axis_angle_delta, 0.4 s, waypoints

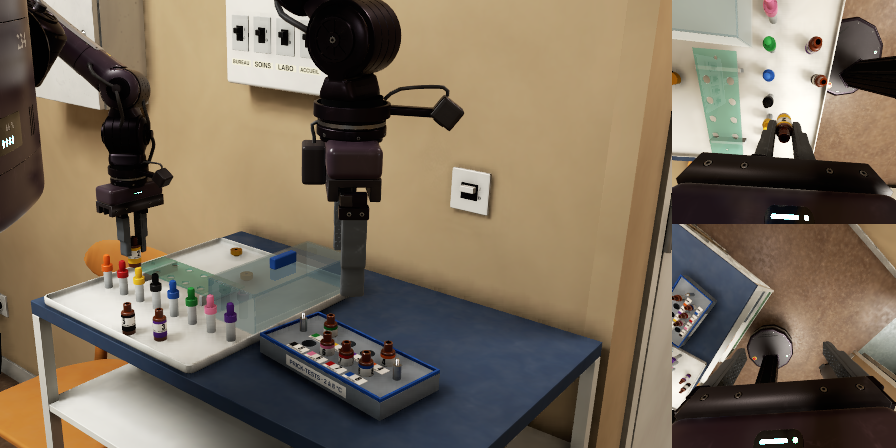R 505 -199 355, 0 0 -100, 0 -100 0, 110. L 164 443 133, 0 0 -100, -68 -73 0, 22. Base. Camera 452 -897 620, 6 95 -31, 100 -5 2

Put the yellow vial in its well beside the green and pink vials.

right position: 0.0 0.0 0.0; rotation: 0.79 -0.61 -0.06 0.1
left position: 14.2 -4.6 1.9; gripper: 0.0
base: 0.0 0.0 0.0
